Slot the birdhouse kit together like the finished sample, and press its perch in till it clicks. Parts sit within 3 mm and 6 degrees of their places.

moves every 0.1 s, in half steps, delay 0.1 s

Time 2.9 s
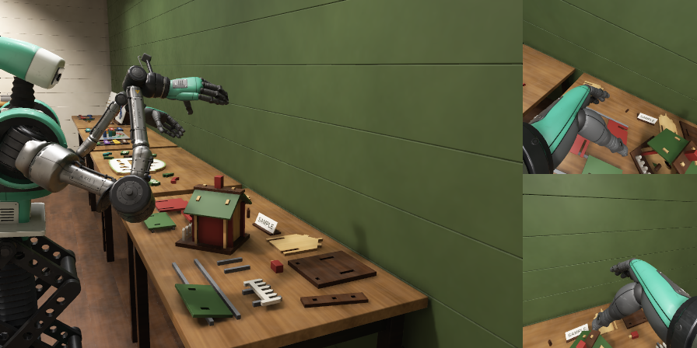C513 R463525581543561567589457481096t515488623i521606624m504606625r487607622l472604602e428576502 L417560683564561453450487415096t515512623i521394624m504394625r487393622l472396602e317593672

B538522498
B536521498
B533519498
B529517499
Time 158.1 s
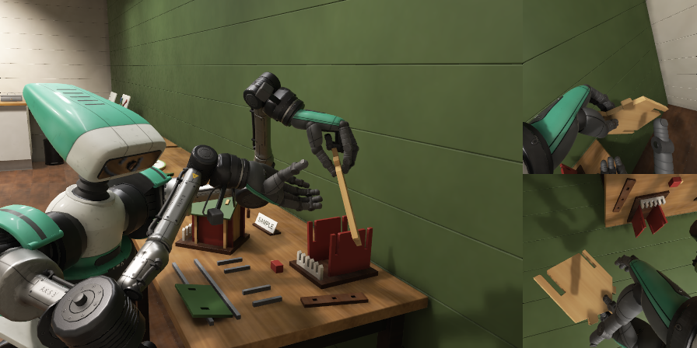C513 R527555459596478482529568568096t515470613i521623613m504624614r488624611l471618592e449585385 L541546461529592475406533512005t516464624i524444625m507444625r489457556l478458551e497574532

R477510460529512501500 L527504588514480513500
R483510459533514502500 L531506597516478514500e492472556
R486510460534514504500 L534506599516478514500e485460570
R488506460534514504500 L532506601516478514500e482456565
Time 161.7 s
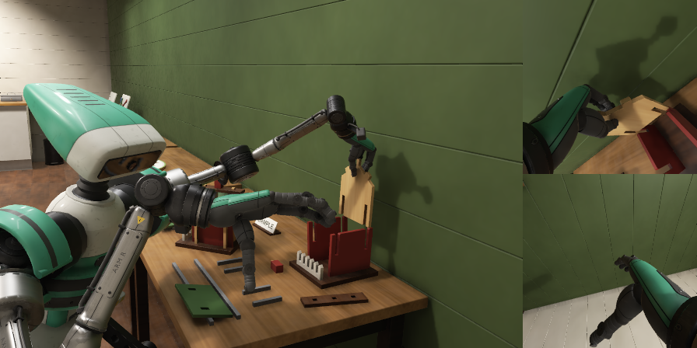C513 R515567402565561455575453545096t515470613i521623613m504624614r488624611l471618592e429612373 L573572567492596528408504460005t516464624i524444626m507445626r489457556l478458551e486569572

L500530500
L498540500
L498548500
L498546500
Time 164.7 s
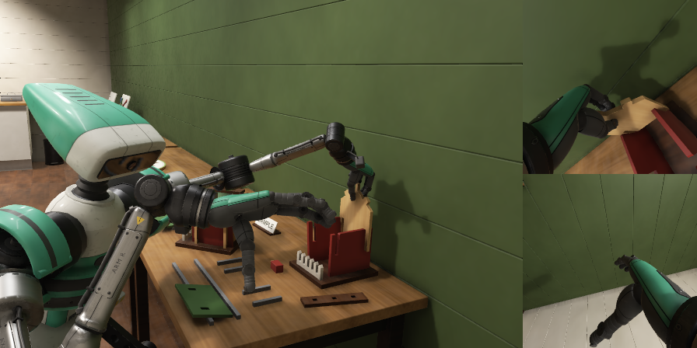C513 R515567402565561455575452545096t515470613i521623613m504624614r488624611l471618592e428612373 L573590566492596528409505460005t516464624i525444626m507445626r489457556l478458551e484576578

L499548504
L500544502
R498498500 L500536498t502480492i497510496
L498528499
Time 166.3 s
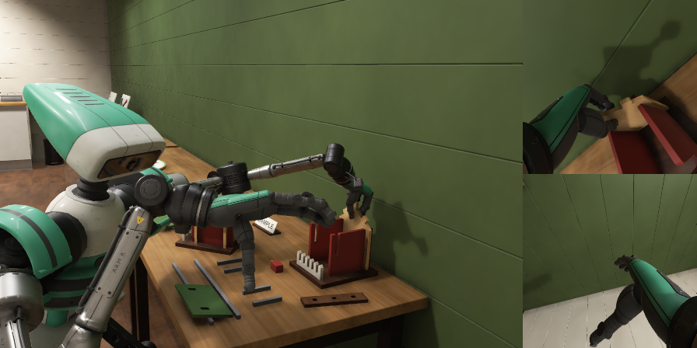C513 R515567402565561455575453545096t515470613i521623613m504624614r488624611l471618592e428612373 L573604567492596528409504460005t516464624i524444626m507444626r489457556l478458551e482582582

hold
hold
Lm499510494
hold
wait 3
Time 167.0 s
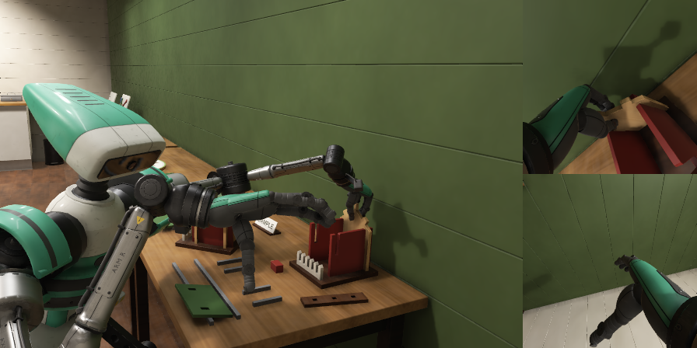C513 R515567402565561455575453545096t515470613i521623613m504624614r488624611l471618592e428612373 L573605567492596528409504459005t516464624i524444626m507445625r489457556l478458551e482582582

hold
L500502500
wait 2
Lt501490497i499505498m499505498
Lt500500501i500500501m500501500
Lt500501500i500499500m500499500
Lt500501500i500498500m500498500
Lt500501499i500498499m500498499
Lt500502500i500497500m500497500
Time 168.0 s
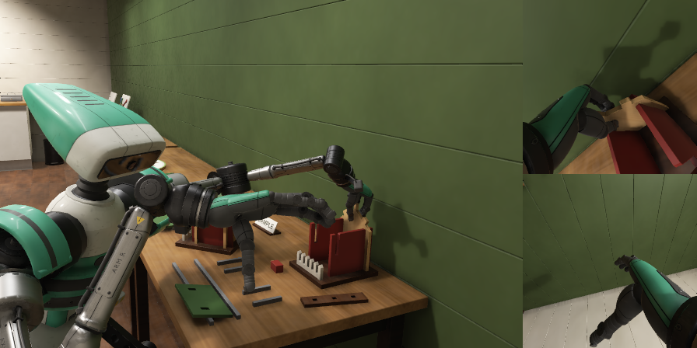C513 R515567402565561455575453545096t515470613i521623613m504624614r488624611l471618592e428612373 L573605567492596528409504460009t516466625i524442626m507443626r489457556l478458551e482582582

Lt500508500i500491500m500491500r500500503l501502502
Lt500507500i500492500r500501504l500501502
Lt500504500m499494500r500502507l500501504
Ll500501503
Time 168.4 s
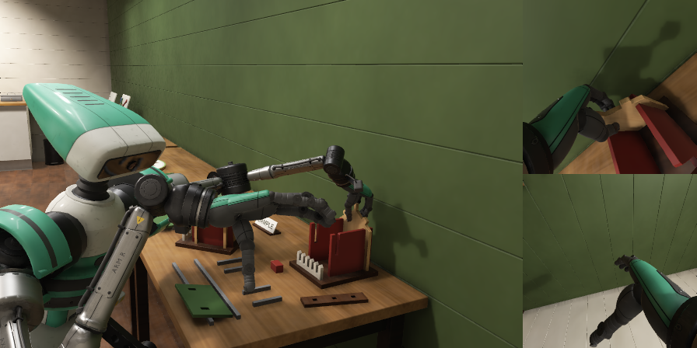C513 R515567402565561455575453545096t515470613i521623613m504624614r488624611l471618592e428612373 L573605567492596528409504460024t515473624i524434626m507434625r490458559l478459553e482582582

Lr500500504l501502504
Lr500500502l501502503
Lr500500502l501501504
Ll500500502
Lr500500502
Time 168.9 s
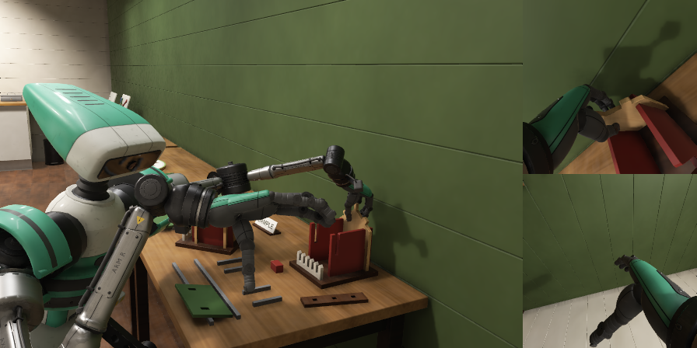C513 R515567402565561455575453545096t515470613i521623613m504624614r488624611l471618592e428612373 L573605567492596528409504460025t516473625i524433626m506433625r490459565l479461558e482582582

Ll500500501
L500490500
L500474500
L498460500
L498450500
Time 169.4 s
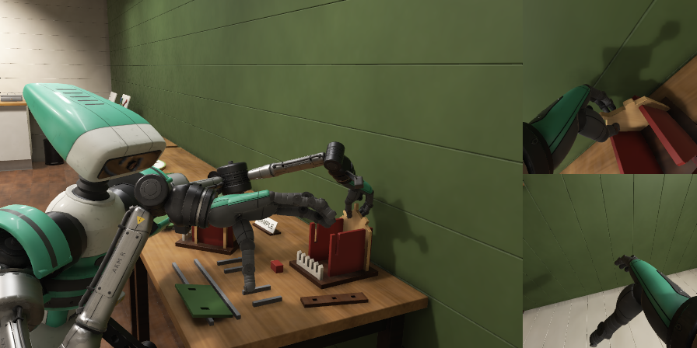C513 R515567402565561455575453545096t515470613i521623613m504624614r488624611l471618592e428612373 L573602567492596528409504459025t516473625i524433626m506433625r490459566l478461560e482582581

L497438495
L495428487500504498500e507470486
L489426472497510495500
L478432454493520487500
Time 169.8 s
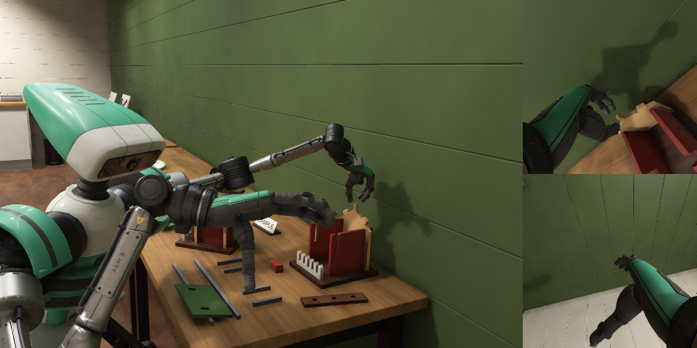C513 R515567402565561455575453545096t515470613i521623613m504624614r488624611l471618592e428612373 L573588565494596528408505461025t516473625i524433626m506433625r490459566l478461560e483577579

L473446445492526484500i500501500
L474458447492528484500
L478470456493524487500
L484480469493518489500
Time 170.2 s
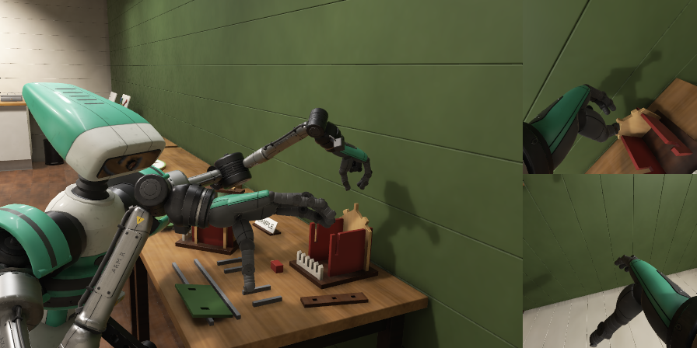C513 R515567402565561455575453545096t515470613i521623613m504624614r488624611l471618592e428612373 L568577553509597522403514479024t516473625i524434626m506433625r490459566l478461560e481576582

L489490482494512493500
L496496493
hold
hold
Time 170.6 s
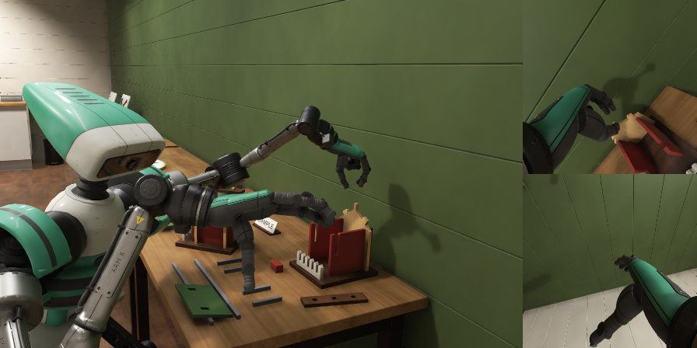C513 R515567402565561455575453545096t515470613i521623613m504624614r488624611l471618592e428612373 L566575550515597518403518485024t516473625i524434626m506433625r490459566l478461560e479576584

R500502500 L500502500
R500502500e492498500 L500504500e495488503
R500502500e482492501 Le491480504
Re472486503 L500498500500500500500e487474505
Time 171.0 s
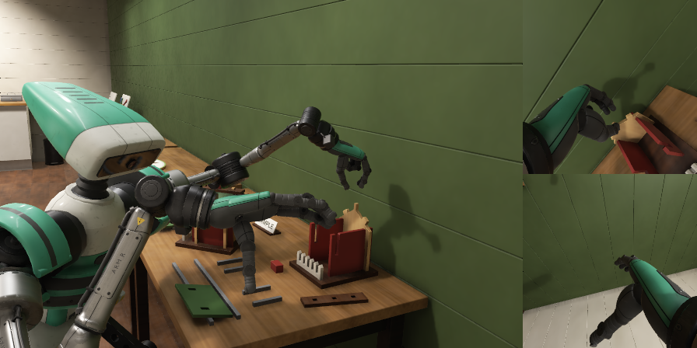C513 R515567402565561455575452545096t515470613i521623613m504624614r488624611l471618592e428612373 L567576550514597518403517485024t516473625i524434626m506433625r490459566l478461560e479576584

Re466484505 Le485472506
Re464480505 Le484468508
Re464480505 Le484468508
Re466478505 L500502500e485470506
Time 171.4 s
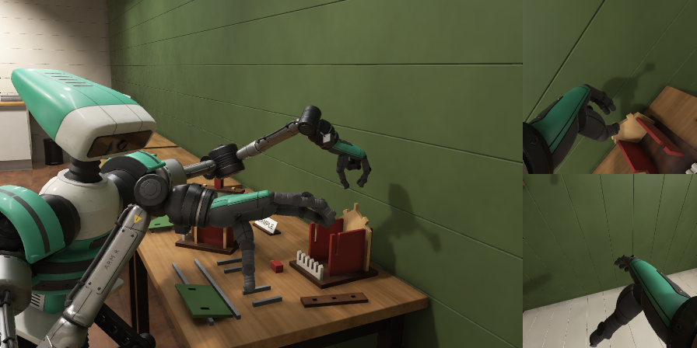C513 R515567402566561455575452545096t515470613i521623613m504624614r488624611l471618592e421608373 L567575550515597518403517485024t516473625i524434626m506433625r490459566l478461560e476569586

R500500498e472480503 Le487472505
R500498498e478484504 L498498500e491478504
R500498500e486488503 Le494486501
hold
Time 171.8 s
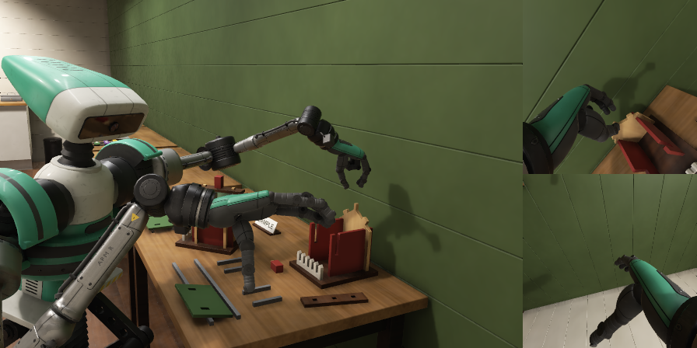C513 R515567402565561455575452545096t515470613i521623613m504624614r488624611l471618592e415604374 L566575550514597518403517485024t516473625i524434626m506433625r490459566l478461560e473563587

hold
hold
hold
hold
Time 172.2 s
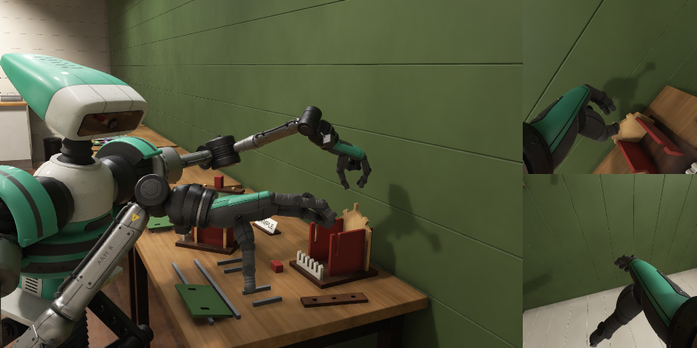C513 R515567402565561455575453545096t515470613i521623613m504624614r488624611l471618592e414603374 L567576550514597518403517485024t516473625i524434626m506433625r490459566l478461560e473563587

R498498500
B498505506
B493515518
B488526532
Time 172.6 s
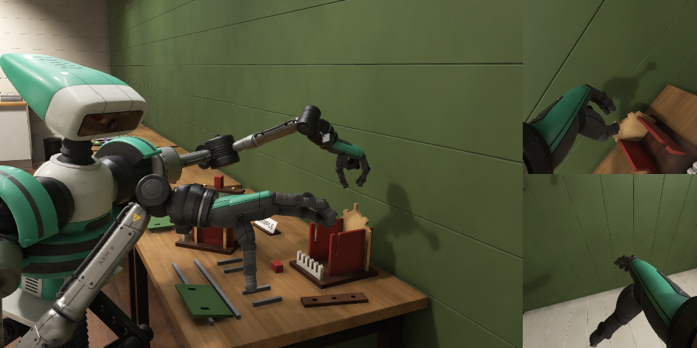C513 R516567404566561456575452546096t515470613i521623613m504624614r488624611l471618592e415603375 L566575552514597519403517484024t516473625i524434626m506433625r490459566l478461560e472563588

B484534542
B481539548
B480540550
B481537547
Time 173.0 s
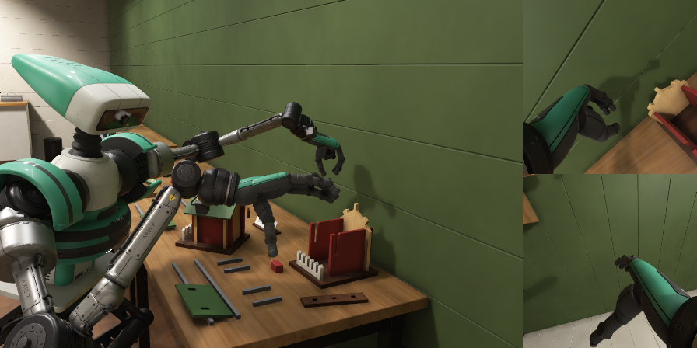C513 R523567439571561465568453556096t515470613i521623613m504624614r488624611l471618592e426603394 L553576593512597520406517471024t516473625i524434626m506433625r490459566l478461560e458563612

L499496494 B485530539
B489522529
B495512516
B498507509
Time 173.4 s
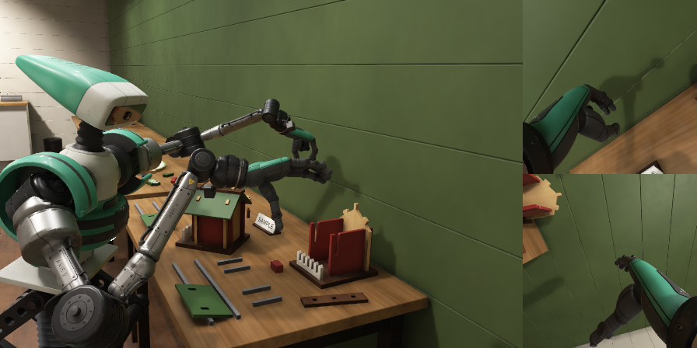C513 R525566468575561472562453563096t515470613i521623613m504624614r488624611l471618592e434603414 L538575624510597521409517461024t516473625i524434626m506433625r490459566l478461560e440563635

B498512514
B495525528
B493536541
B491543550
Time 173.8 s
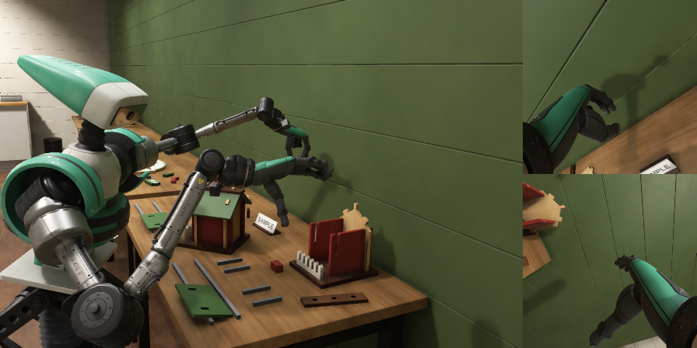C513 R528567481576561478558452566096t515470613i521623613m504624614r488624611l471618592e438603423 L532575637508597523412518456024t516473625i524434626m506433625r490459566l478461560e433563644

B490545552
B490543548
B492535540
B495524529
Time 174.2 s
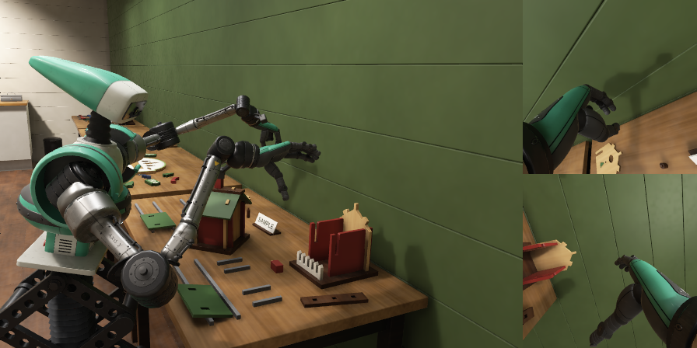C513 R527567525579561488547453574096t515470613i521623613m504624614r488624611l471618592e449603452 L508576681505597523419517443024t516473625i524434626m506433625r490459566l478461560e410563669

B498512515
B500508510
B501516519
B502531535
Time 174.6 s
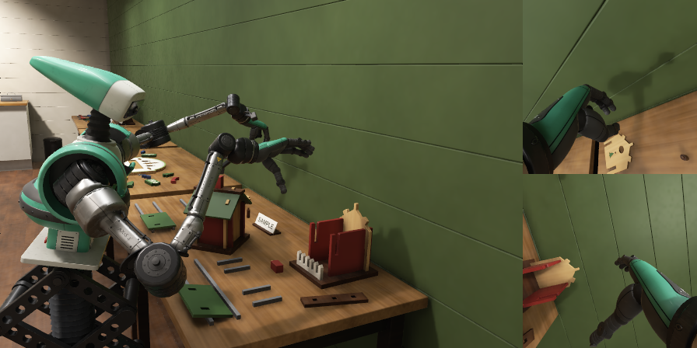C513 R527567538579561493544452576096t515470613i521623613m504624614r488624611l471618592e452603464 L499575692504597523422517439024t516473625i524434626m506433625r490459566l478461560e400563678

B502543548
B502550556
B501550556
B501544550
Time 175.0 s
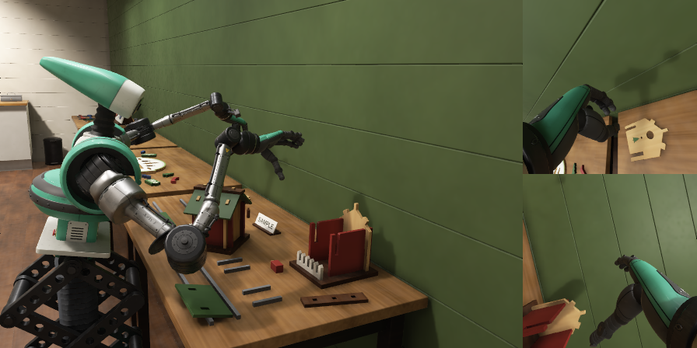C513 R523567581579561504532453582096t515470613i521623613m504624614r488624611l471618592e460603492 L474576730500597523432517428024t516473625i524434626m506433625r490459566l478461560e380563697

B501533538
B501519522
hold
R506502490
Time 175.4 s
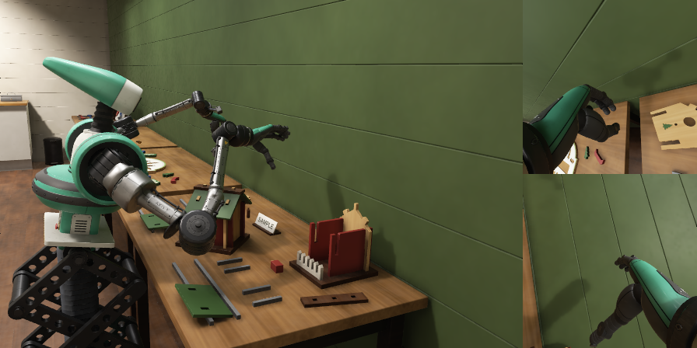C513 R517566608579561512524453585096t515470613i521623613m504624614r488624611l471618592e463603517 L453576751498597523439517422024t516473625i524434626m506433625r490459566l478461560e360563712

hold
hold
hold
hold
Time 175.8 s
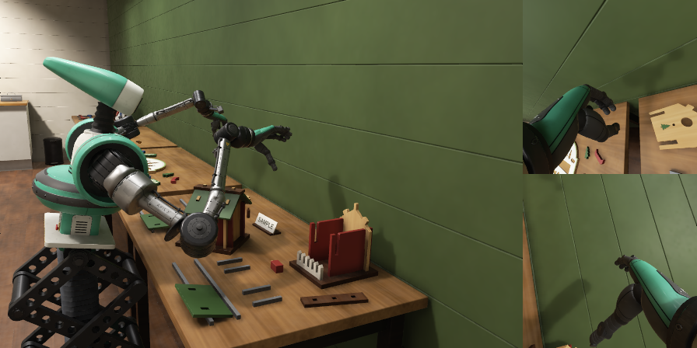C513 R518567606579561512524452585096t515470613i521623613m504624614r488624611l471618592e463603517 L455575749498597523439517423024t516473625i524434626m506433625r490459566l478461560e361563712

hold
hold
hold
hold
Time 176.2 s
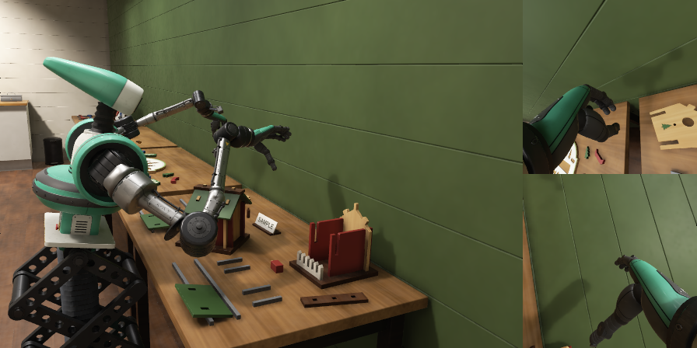C513 R518567606579561512524452585096t515470613i521623613m504624614r488624611l471618592e463603517 L454575749498597523439517422024t516473625i524434626m506433625r490459566l478461560e360563712

Lt499501500i500497500
Lt499514502i501482500m500491501r500500503l501500501
Lt497536499i500462496m500471499r499493526l501501512
Lt499550490i499447486m499454493r497460547l497482539
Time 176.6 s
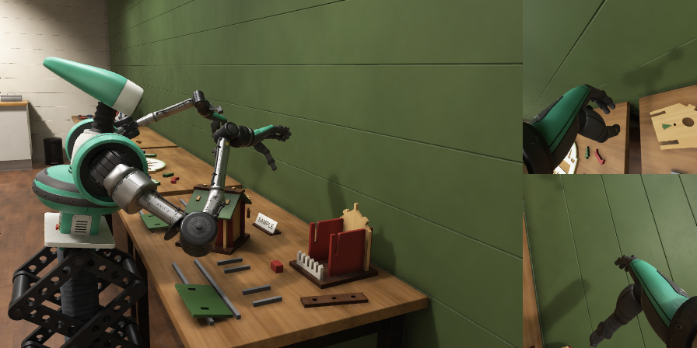C513 R518567606579561512524452585096t515470613i521623613m504624614r488624611l471618592e463603517 L454575749498597523439517422039t515480626i524424626m506429626r490460568l479462560e360563712

Lt499546483i497456482m498451485r494420537l492441541
Lt499531483i497474486r498419512l489417513
Lt501515489i498489492r502453495l492432486
Lt503506495m499491494r503483493l499471483
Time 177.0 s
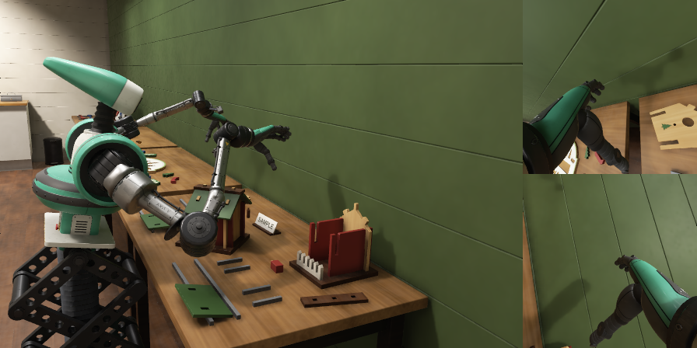C513 R518567606579561512524452585096t515470613i521623613m504624614r488624611l471618592e463603517 L454575749498597523439517422096t513532611i522373609m504376613r485381611l470394600e360563712

Lt502502497r501492495l501493492
Ri501499501 Ll501496495
Rt500503502i501495504m500498502r500493503l500501499 Ll500496495
Rt504509506i502490508m501492506r499463506l501484511 Ll499496496
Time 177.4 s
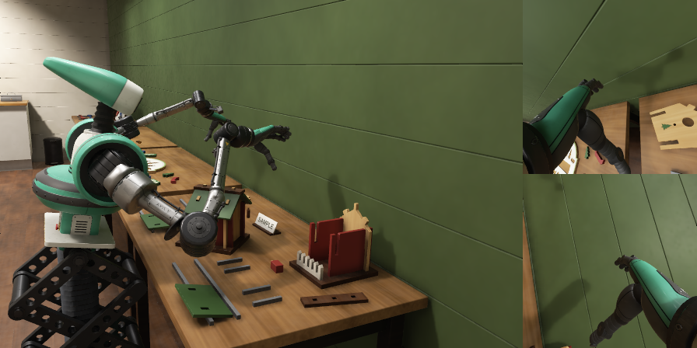C513 R518567606579561512524452585096t515471613i521623613m504624614r488624611l471618592e463603517 L454575749498597523439517422096t515536606i521371607m504370608r487370605l471380589e360563712

Rt500514508i502486509m502487509r501426485l504448512 Ll499496496
Rt499514508i502487508m502485509r502428463l507426486
Rt499510505r502456455l506440457 Ll499497497
Rl503474456
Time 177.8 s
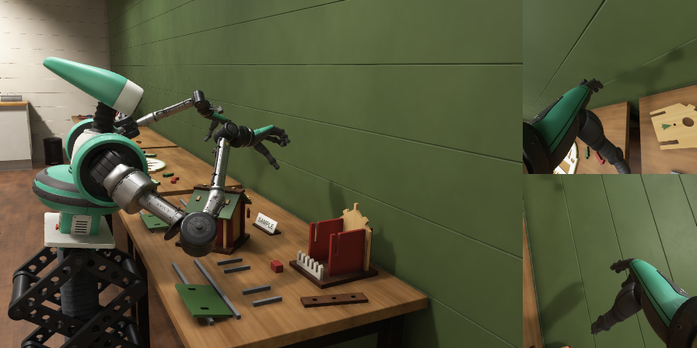C513 R518567606579561512524452585096t515485622i523608623m506610624r489546590l477551595e463603517 L454575749498597523439517422096t515536606i521371607m504370608r487369604l470376585e360563712

Rt500502501r500499487
Rr500500494
R499498502500502502500t500505501i500491501m500494500r500500495l501500498 L503508497t500496505i500505505m500505505r500505505l502505505
R499494511504506507500t500510501i500486501m500489500 L513524493498500500500i500505504l502505506
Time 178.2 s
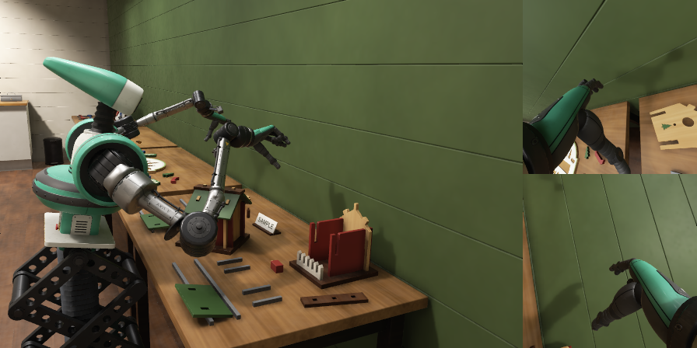C513 R518567606578561512524452585096t515488623i524606624m506606625r489541568l478539561e463603517 L454575749498597523439517422096t515536606i521371607m504370608r487369604l470376585e360563712

R498490517510512514500t500513501i500486501m500488500 L523546486494502500500i500505504m500506504
R499488519514518521500t500512501i500488500m500488500 L533566483492502500500t500497503i500505504m500506504r500505504l500501501
R497490519515520525500i500488500m500488500 L538580480490502501500t500497502m500504503
R498490517515522527500i500489500m500488500 L540584477489502499500t500497502
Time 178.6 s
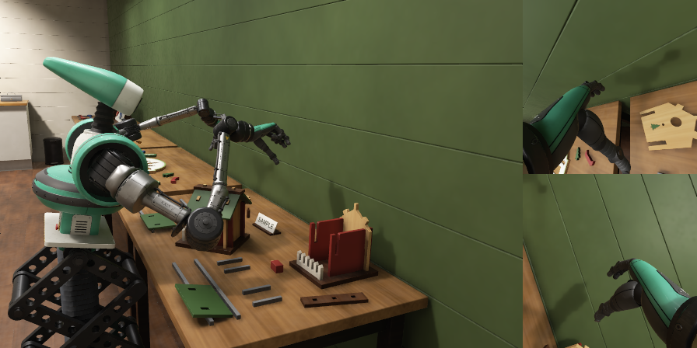C513 R517565610571569509538450578072t515503627i524588625m506591625r490540566l479539560e466602525 L460587746498598519438514422096t515531612i521377613m504377615r487376610l471382591e363565712

R498490515515522527500t500502498i500488500m500488500 L541586475489504499500t500499500i500501500
R497490513515522525500t500507499i500488500m500488500 L539586475490504501500t500495503i500503502m500502501e526520495
R499490513515522525500t500509500i500489500m500488500 L540588477490502501500t500499501i500499500m500501500e530518494
R500490515517522527500t500511500i500495500m500493500 L538586478489502499500t500496502i500502501m500502500
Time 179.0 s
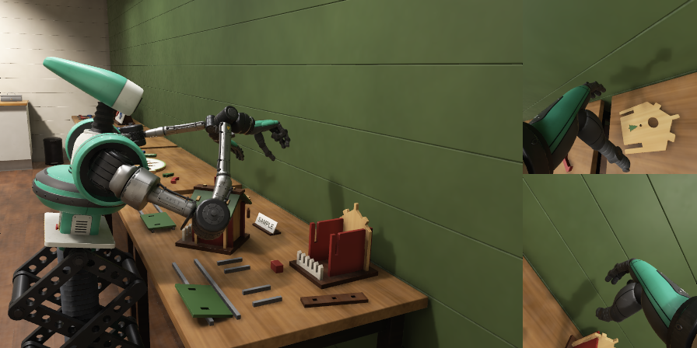C513 R516564613558581507560452564051t515508625i524573625m506576625r490540566l479539560e469600536 L469606741498599511437507423096t515527614i521380615m504379616r487378612l471382591e368570711

R500492515517522527500t500511500i500497500m500495500 L534586481491502498500t500501499i500499499m500499499
R499490513515522525500t500511500m500497500 L530582482494502500500
R499492513515522525500t500501500i500498500m500499500 L525572485496502499500
R499492511515522527500t500505499i500496499m500495499r500500499l500500499 L516554490
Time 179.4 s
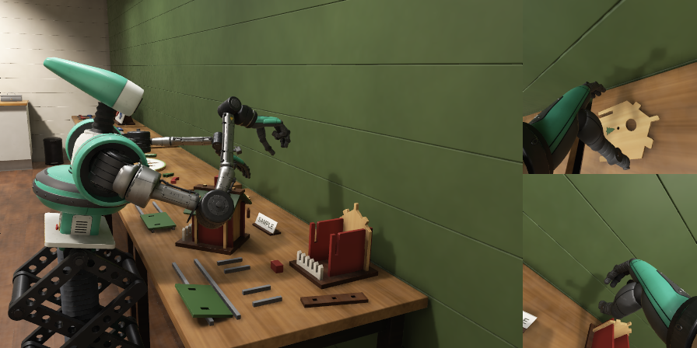C513 R516562616542590509578459547033t515521625i524568625m506569625r490540566l479539560e470596547 L476624736498600505436502424096t515527614i521380614m504379615r487378612l471382591e374576709

R499492511515520527500t500504500i500501500m500499500r501500500l500500499 L507532496498500499500
R499492513515520525500t500507499i500499500m500498500 L501514498
R499492513517522525500t500501500i500502500m500502500l500500501e501476527
R501492510517522527500t500501500i500501500m500501500r499500500e506470515
